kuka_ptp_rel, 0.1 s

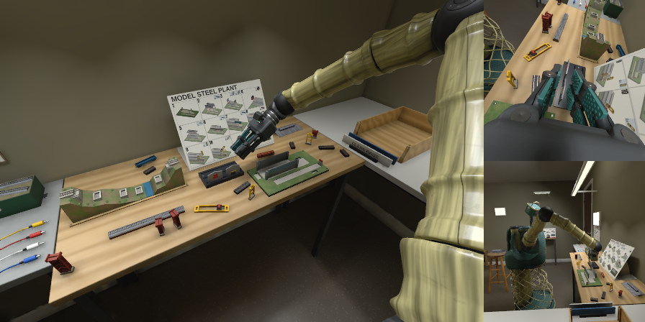R joints 138 39 12 96 14 -61 63, 731 -269 125, -10 79 -61, 99 13 -1, 21. Torso joints 533. Base. Head -22 38. Camera 130 -33 575, 73 -30 -61, -38 -93 0

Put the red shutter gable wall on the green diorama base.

PTP_REL {A1 -0.55, A2 -0.89, A3 1.33, A4 0.90, A5 0.91, A6 1.52, A7 0.35}
